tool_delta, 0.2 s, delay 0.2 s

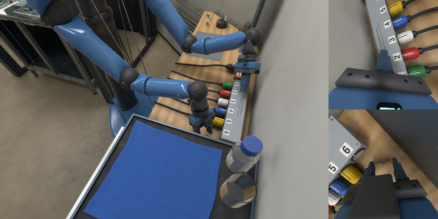R 134 686 358, 19 94 -28, -84 0 -55, 52. L 333 618 551, -10 77 -62, -61 45 65, 0. Base. Camera 716, -5 81 59, 100 6 0

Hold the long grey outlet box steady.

R500501512500500500481 L500500500500500500501 B500500500
